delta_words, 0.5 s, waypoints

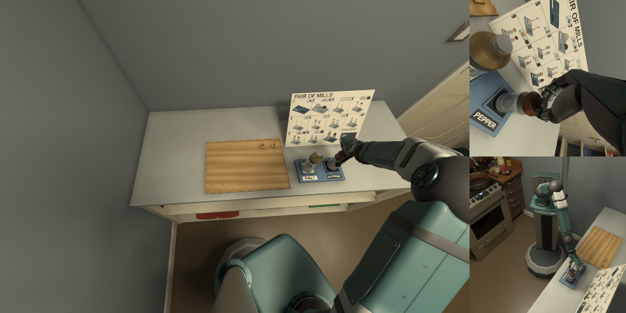R 515 702 398, 44 90 0, -2 1 100, 29, tips 15 25 125, 24 69 126, 7 69 125. Base. Head 62 62. Camera 885, 0 88 47, 100 0 0

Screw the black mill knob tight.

R away 1 tipaway 0 close 12t500506499i500493499m500495500 B500500500
